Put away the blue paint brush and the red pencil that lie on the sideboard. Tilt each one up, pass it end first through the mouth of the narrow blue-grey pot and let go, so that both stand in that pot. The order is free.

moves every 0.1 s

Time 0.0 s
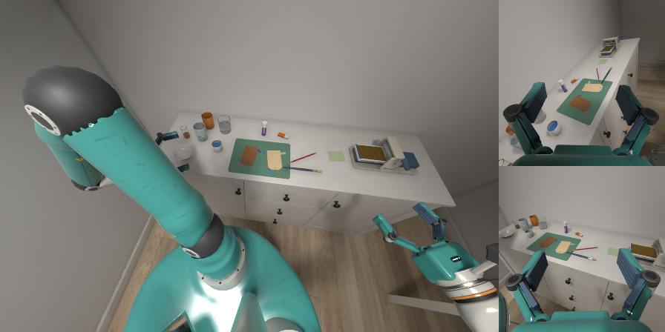C557 R584594282477514596597498524096e566535185 L450596328590507544539533414096e442535299

R500499500 L500499500500500500460
L503501502499500500460
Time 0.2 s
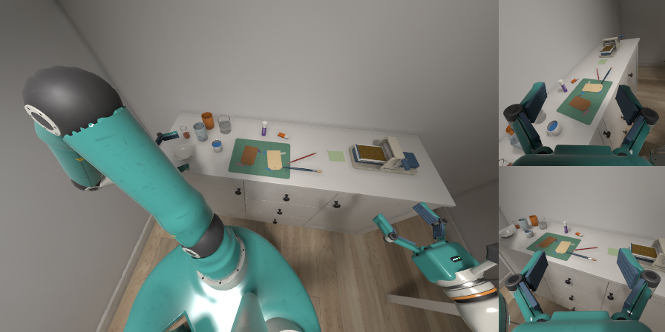C557 R584594282477514596597498524096e566535185 L450596328590507544539533414093e442535299

L508503505498501501460
L518508510497503503460
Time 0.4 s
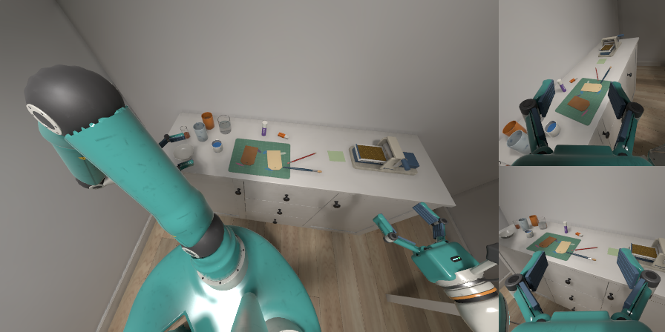C557 R584594282477514596597498524096e566535185 L452597330590509542538532413070e442535299

L529514516495504505460
L538518520493504506469
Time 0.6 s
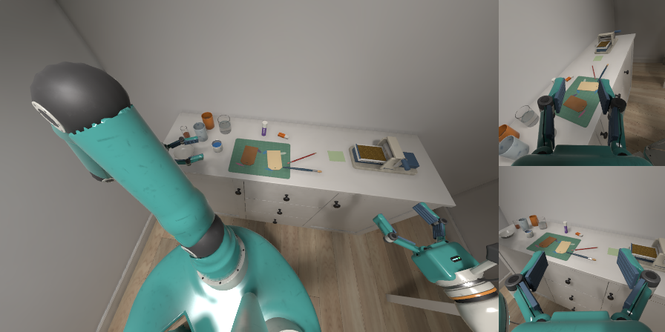C557 R584594282477514596597498524096e566535185 L460601334591514539534530411041e445534299

L542520522492504507500
L543521523492504507500
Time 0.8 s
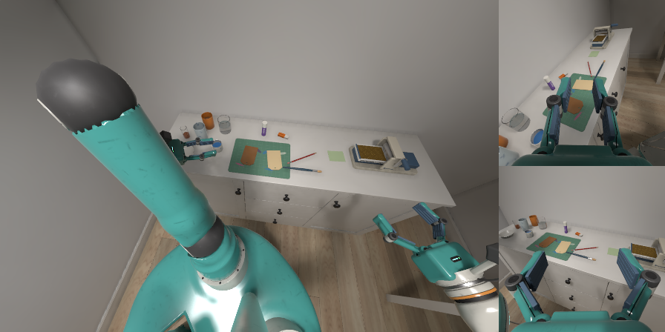C557 R584594282477514596597498524096e566535185 L469606339592520535529526408032e448533298

L543522524492504507500
L543522524493503507500
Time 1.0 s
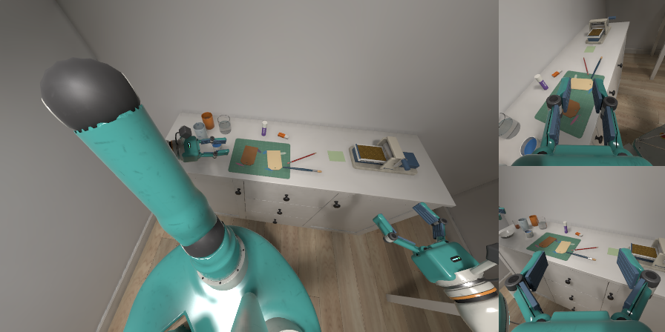C557 R584594282477514596597498524096e566535185 L478611344592527530525522406032e449533299

L544522524493502507500
L544522522493501506500
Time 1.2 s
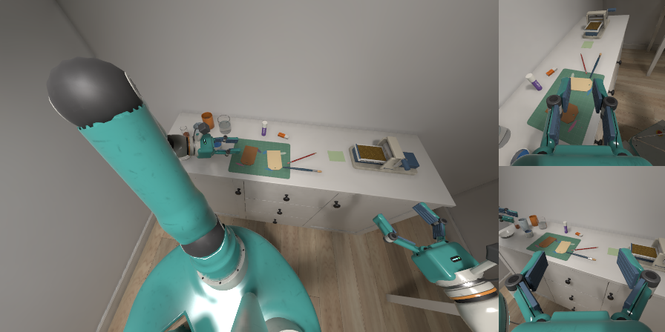C557 R584594282477514596597498524096e566535185 L488616349591533527522518404032e449533300

L545522521494499506500
L546523518494498507500
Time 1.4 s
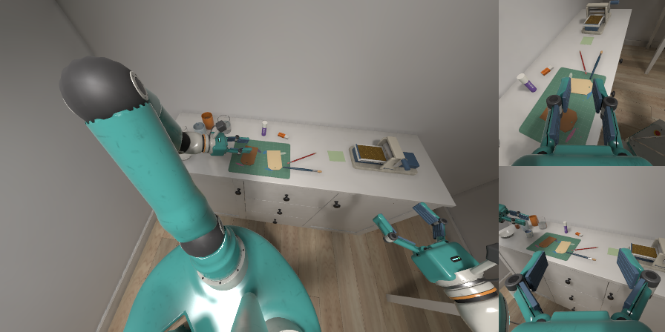C557 R584594282477514596597498524096e566535185 L498621353589538526522515403032e449534304

L546524515494498507500
L546524513494497507500
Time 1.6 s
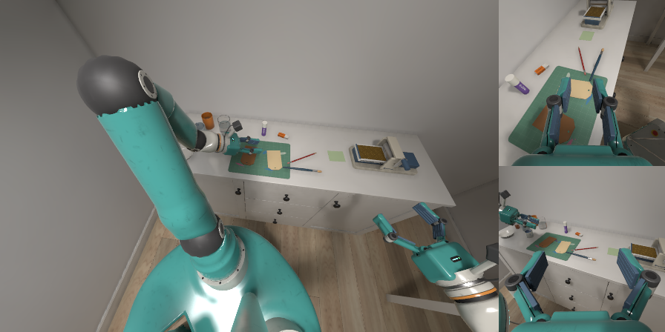C557 R584594282477514596597498524096e566535185 L508626356587543525522511403032e450536308

L547525512494495507500
L547526511494495508500
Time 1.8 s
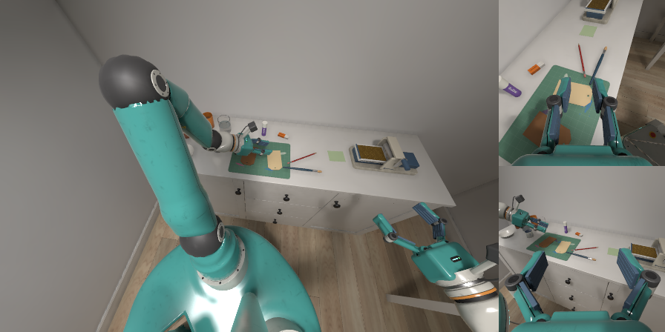C557 R584594282477514596597498524096e566535185 L518632359583549525525508403032e453538314

L546527510494495508500
L545528512494494508500
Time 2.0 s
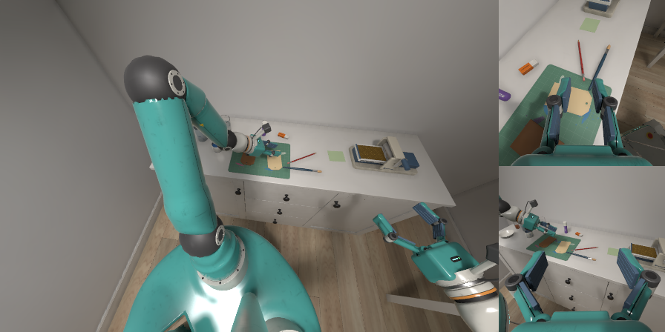C557 R584594282477514596597498524096e566535185 L528638361579555526528505404032e458541320

L544529513494493508500
L541529512494493508500
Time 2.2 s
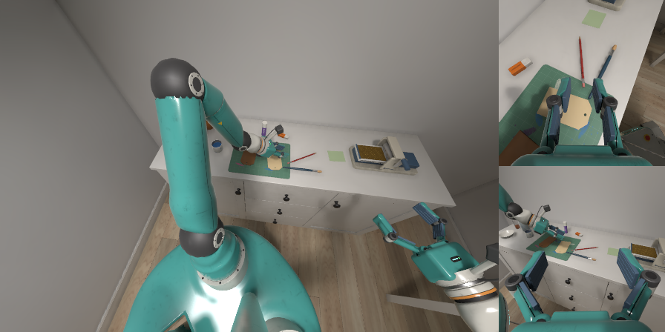C557 R584594282477514596597498524096e566535185 L538644364575561527532503405032e465545325

L537528511494493508500
L529523510495494507500
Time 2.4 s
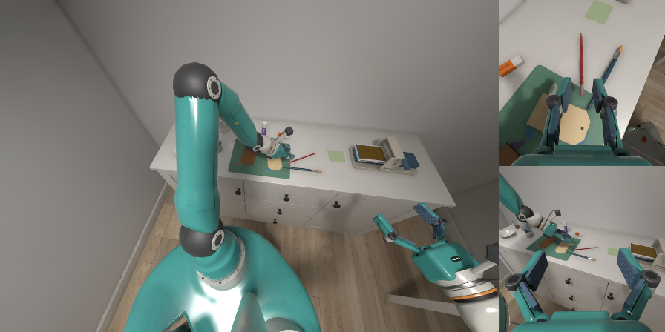C557 R584594282477514596597498524096e566535185 L545650366570566527536500407032e472548330

L519515507497496505500
L510507504
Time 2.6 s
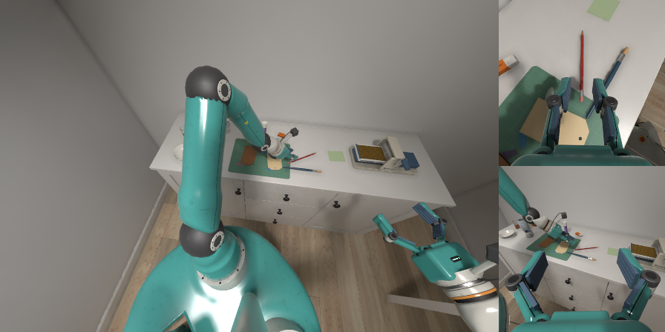C557 R584594282477514596597498524096e566535185 L549653367567569528538500408032e477551332

hold
hold
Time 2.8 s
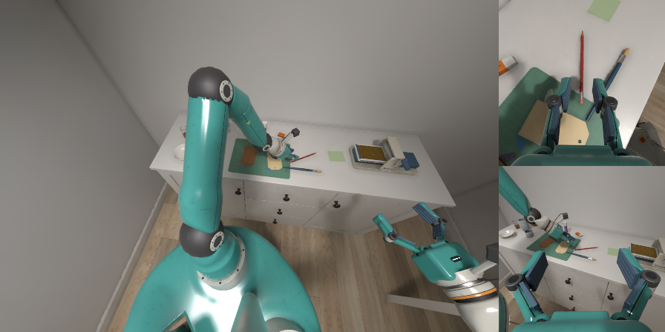C557 R584594282477514596597498524096e566535185 L549654368567569528538500408032e478552333

hold
hold
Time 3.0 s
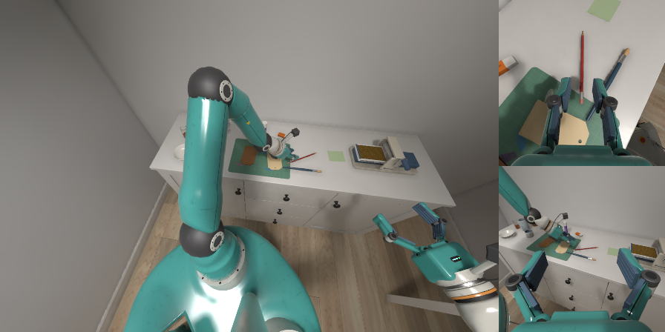C557 R584594282477514596597498524096e566535185 L549654368567569528539500408032e478552332

hold
L499498500
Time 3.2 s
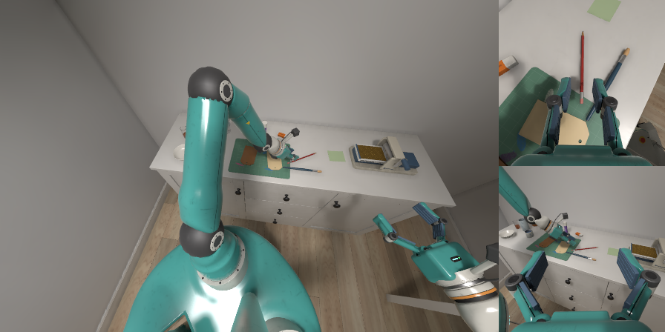C557 R584594282476514596597498524096e566535185 L549654368567569528539500408032e478552332

hold
hold
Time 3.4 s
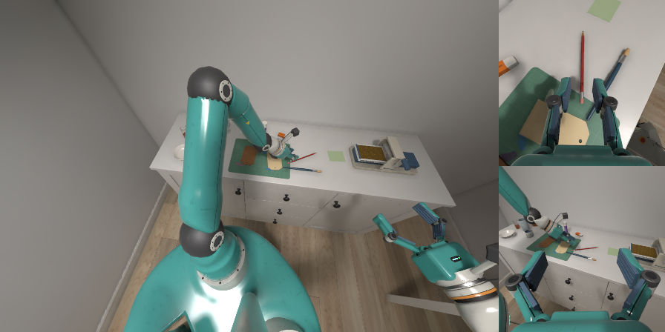C557 R584594282476514596597498524096e566535185 L549653368567569528539500408032e478551332

L501500500
L506508502
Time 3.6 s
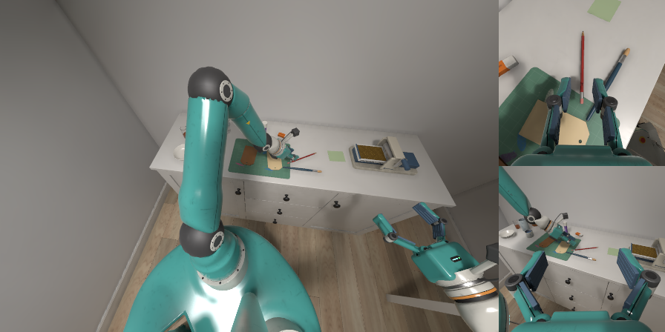C557 R584594282476514596597498524096e566535185 L549654368567569528539500408032e478552333

L513517505500499500500
L519524507
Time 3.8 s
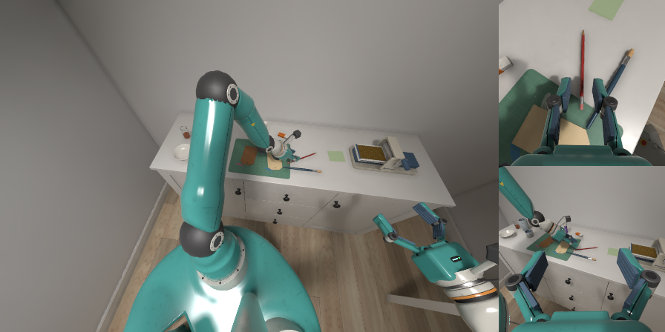C557 R584594282477514596597498524096e566535185 L553659369567569528539500408032e481555335

L520526508
L515520506
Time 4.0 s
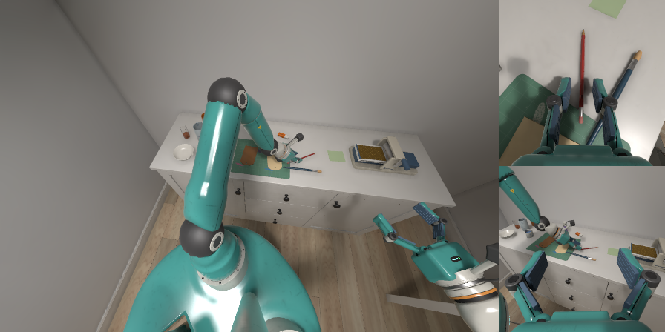C557 R584594282477514596597498524096e566535185 L557665371567569528539500408032e485560338

L508511503
L503503501
